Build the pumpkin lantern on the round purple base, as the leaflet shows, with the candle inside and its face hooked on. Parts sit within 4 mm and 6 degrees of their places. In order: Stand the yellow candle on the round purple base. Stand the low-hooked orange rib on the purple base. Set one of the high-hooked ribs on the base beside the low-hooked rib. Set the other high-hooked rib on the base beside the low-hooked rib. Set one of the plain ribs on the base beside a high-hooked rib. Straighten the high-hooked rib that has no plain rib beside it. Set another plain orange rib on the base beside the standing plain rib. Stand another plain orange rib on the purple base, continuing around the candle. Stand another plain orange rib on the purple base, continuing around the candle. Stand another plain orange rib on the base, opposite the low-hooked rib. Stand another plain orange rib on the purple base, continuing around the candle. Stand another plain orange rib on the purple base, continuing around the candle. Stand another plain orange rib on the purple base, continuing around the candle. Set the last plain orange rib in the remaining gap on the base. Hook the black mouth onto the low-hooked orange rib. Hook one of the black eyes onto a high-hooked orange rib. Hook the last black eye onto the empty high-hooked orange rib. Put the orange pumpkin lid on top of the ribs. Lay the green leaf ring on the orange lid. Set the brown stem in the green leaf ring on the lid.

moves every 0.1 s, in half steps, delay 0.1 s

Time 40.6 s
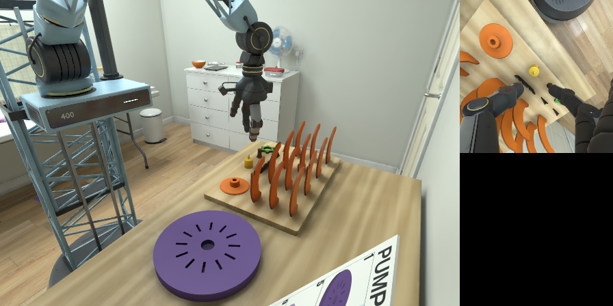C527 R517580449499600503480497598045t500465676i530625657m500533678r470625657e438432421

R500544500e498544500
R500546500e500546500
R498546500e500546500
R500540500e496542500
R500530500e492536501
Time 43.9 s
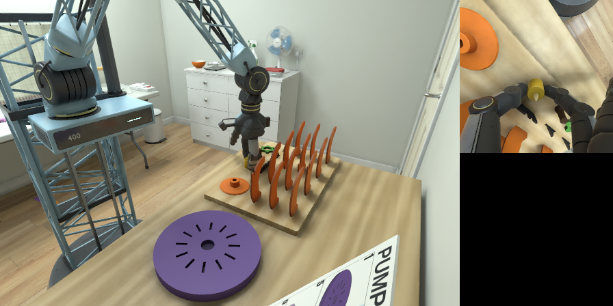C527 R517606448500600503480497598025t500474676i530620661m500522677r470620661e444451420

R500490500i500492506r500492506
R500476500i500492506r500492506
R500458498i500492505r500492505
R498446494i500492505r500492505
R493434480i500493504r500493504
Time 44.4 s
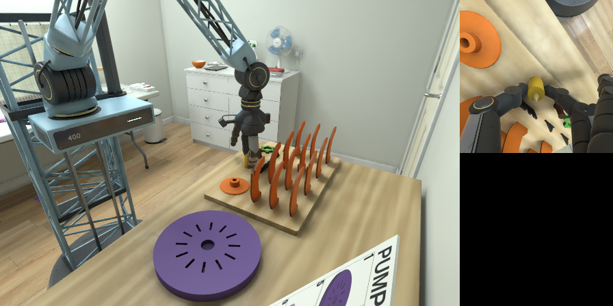C527 R517600448500600503480497598024t500474675i530608670m500522677r470608670e439448420

R488428461i500492504r500492504
R478444434
R472468412i500494503r500494503
R467496396i500494503r500494503
R467508392
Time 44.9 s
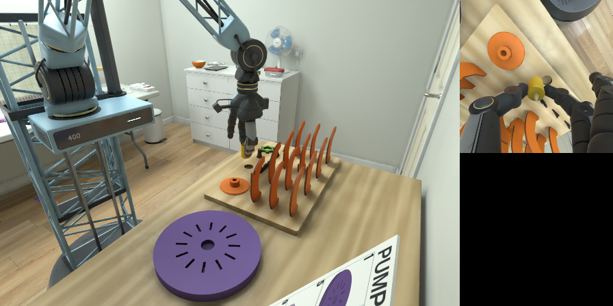C527 R512587433500600503480497598024t500474675i530598675m500522677r470598675e426442414

R467514392
R467514392
R465514392
R465514392
R465514393
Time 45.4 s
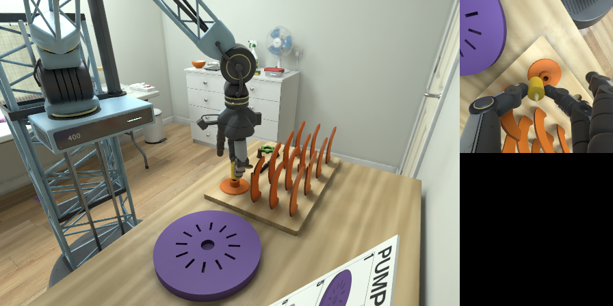C527 R504590406500600504480496598024t500474675i530595676m500522677r470595676e417444402

R467514394
R467512394500500500500
R467514392
R465514392
R467514396
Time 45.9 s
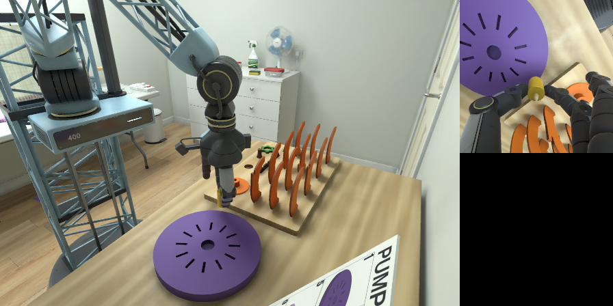C527 R495594378500600504480496598024t500474675i530595676m500522677r470595676e409449391

R470512408
R475512422
R485516449
R494520476
R498514494
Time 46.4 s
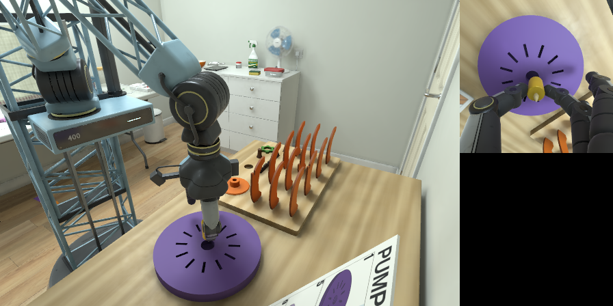C527 R489598359500600504480496598024t500474675i530595677m500522677r470595677e406454383

hold
hold
hold
hold
R500502500
R500504500
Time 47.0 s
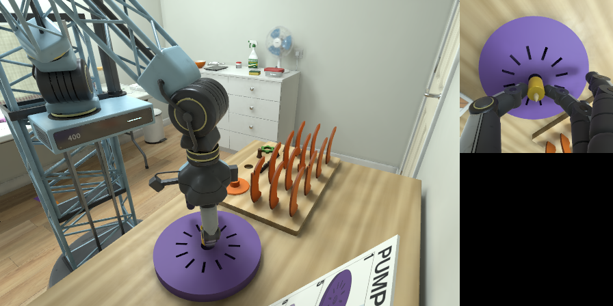C527 R489599359499600504480496598024t500474675i530595677m500522677r470595677e406454383

R500508500
R500510500
R500510500
R500508500
R500508500
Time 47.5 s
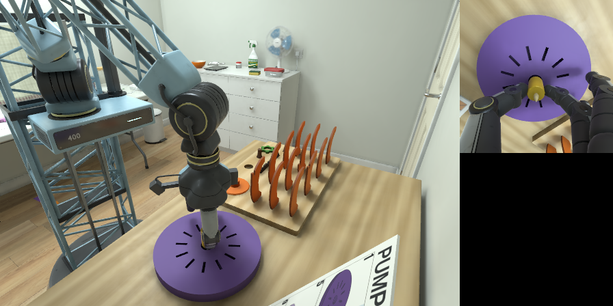C527 R489601359499600504480496598024t500474675i530595677m500522677r470595677e407455382

R500510500
R500512500
R500496500
hold
hold
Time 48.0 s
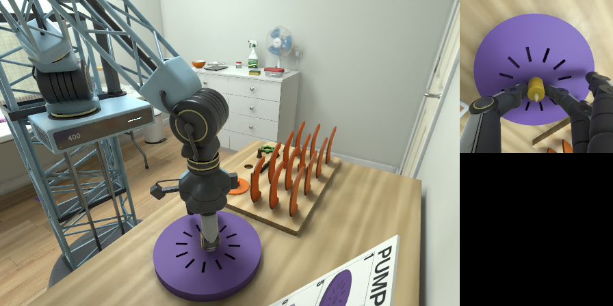C527 R488602358499600504480496598024t500474675i530595677m500522677r470595677e407455382

hold
hold
hold
R502496500
R502492500
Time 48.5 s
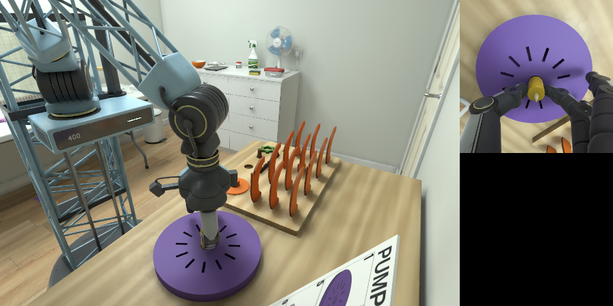C527 R488602358499600504480496598024t500474675i530595677m500522677r470595677e407455382

R500488502
R498490500
R500494500
R500498500
hold
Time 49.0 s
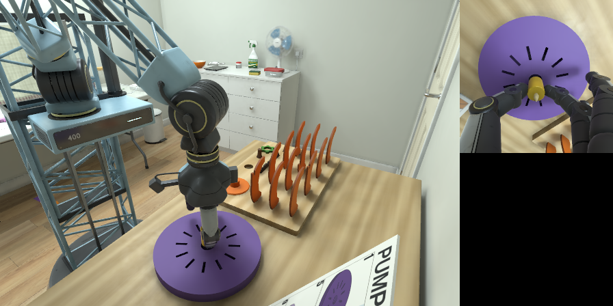C527 R489600359500600504480496598024t500474675i530595677m500522677r470595677e406454383

hold
hold
R500502500
R500504500498502498500
R500506500
R500506500
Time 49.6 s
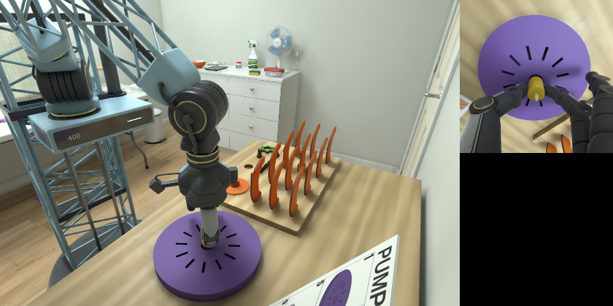C527 R489600359500600503481497598024t500474675i530595677m500522677r470595677e406454383

R502508500
R502510500
R500510500
R500500500
hold
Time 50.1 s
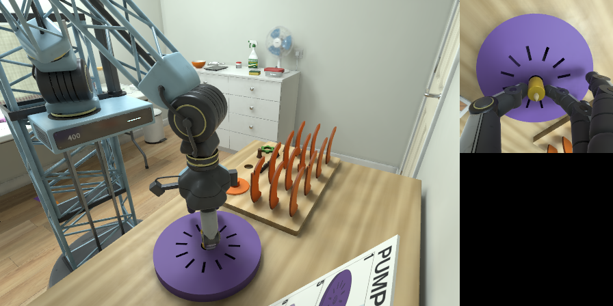C527 R489601358500600503481497598024t500475675i530595677m500522677r470595677e407455382

hold
hold
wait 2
R500494502
R500488502
hold
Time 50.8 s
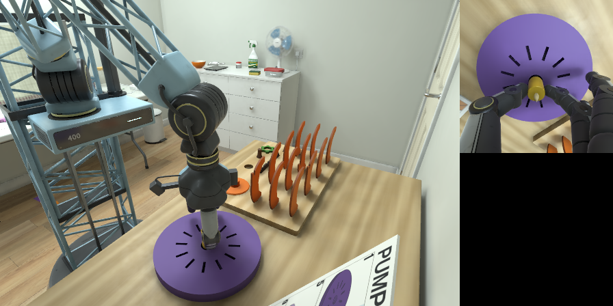C527 R489600359500600503481497598024t500475675i530595677m500522678r470595677e406454383

hold
R500500498
hold
hold
R500502500
R500506500
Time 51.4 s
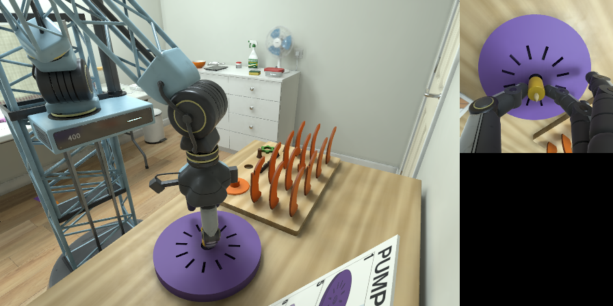C527 R489600359500600503481497598024t500475675i530595677m500522678r470595677e406454383

R500510500
R500512500
R500510500
R500500500
hold
